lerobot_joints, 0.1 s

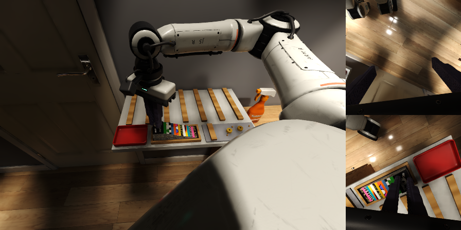R joints 101 51 -94 115 -82 91 -44, 405 -208 101, 0 0 -100, 95 32 0, 15. L joints 136 49 -112 104 121 -98 51, 405 245 255, 0 0 -100, 0 100 0, 128. Torso joints 356. Base. Head -40 46. Camera 131 -52 456, 53 -45 -72, -65 -76 0
{"right_j1.pos": 101.0, "right_j2.pos": 51.0, "right_j3.pos": -93.9, "right_j4.pos": 115.3, "right_j5.pos": -81.7, "right_j6.pos": 91.3, "right_j7.pos": -44.2, "right_grip.pos": 12, "left_j1.pos": 136.2, "left_j2.pos": 49.2, "left_j3.pos": -111.5, "left_j4.pos": 103.6, "left_j5.pos": 121.5, "left_j6.pos": -97.8, "left_j7.pos": 50.9, "left_grip.pos": 100, "t1.pos": 356.3, "forward.pos": 0.0, "left.pos": 0.0, "turn_left.pos": 0.0, "pan.pos": -40.4, "tilt.pos": 45.9}

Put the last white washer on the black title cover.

{"right_j1.pos": 100.3, "right_j2.pos": 50.3, "right_j3.pos": -94.1, "right_j4.pos": 115.9, "right_j5.pos": -82.4, "right_j6.pos": 90.6, "right_j7.pos": -43.1, "right_grip.pos": 7, "left_j1.pos": 136.2, "left_j2.pos": 49.2, "left_j3.pos": -111.5, "left_j4.pos": 103.6, "left_j5.pos": 121.5, "left_j6.pos": -97.8, "left_j7.pos": 50.9, "left_grip.pos": 100, "t1.pos": 356.3, "forward.pos": 0.0, "left.pos": 0.0, "turn_left.pos": 0.0, "pan.pos": -40.4, "tilt.pos": 45.9}
